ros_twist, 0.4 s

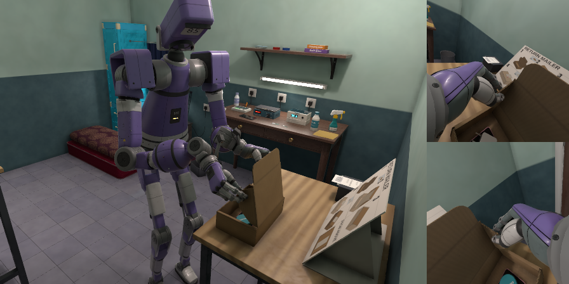R 555 -65 965, 66 52 -54, 62 -78 1, 0, tips 17 40 124, 25 55 127, 7 53 125, -10 43 56. L 498 141 964, 84 -10 -53, -12 -99 0, 0, tips 17 -39 124, 24 -56 126, 7 -53 125, -10 -43 56. Base. Camera 1042 -592 1429, -72 59 -38, 62 78 5

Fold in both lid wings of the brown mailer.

right_twist: {linear: {x: -0.063, y: -0.020, z: -0.078}, angular: {x: 0.11, y: -0.11, z: -0.01}}
right_gripper: {position: 0.000}
right_thumb: {thumb_x: 0.000, thumb_y: 0.000, thumb_z: 0.000}
right_index: {index_x: 0.000, index_y: 0.000, index_z: 0.000}
right_middle: {middle_x: 0.000, middle_y: 0.000, middle_z: 0.000}
right_ring: {ring_x: 0.000, ring_y: 0.000, ring_z: 0.000}
left_twist: {linear: {x: -0.065, y: -0.018, z: -0.077}, angular: {x: -0.03, y: -0.14, z: 0.02}}
left_gripper: {position: 0.000}
left_thumb: {thumb_x: 0.000, thumb_y: 0.000, thumb_z: 0.000}
left_index: {index_x: 0.000, index_y: 0.000, index_z: 0.000}
left_middle: {middle_x: 0.000, middle_y: 0.000, middle_z: 0.000}
left_ring: {ring_x: 0.000, ring_y: 0.000, ring_z: 0.000}
cmd_vel: {linear: {x: 0.000, y: 0.000}, angular: {z: 0.000}}
